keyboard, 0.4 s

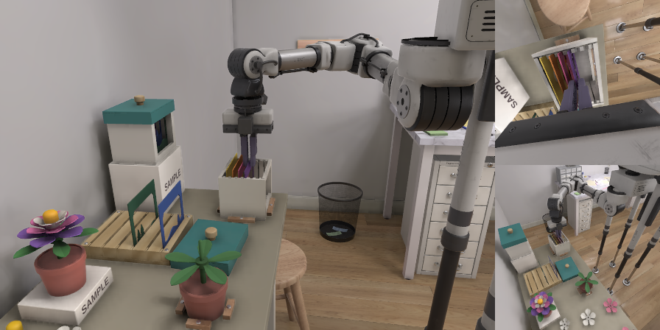R -3 311 837, 1 100 -1, 99 -1 -17, 6. Base. Camera 433, -1 36 93, 100 3 0

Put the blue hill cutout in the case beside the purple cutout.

> a20 r18 s30 z14
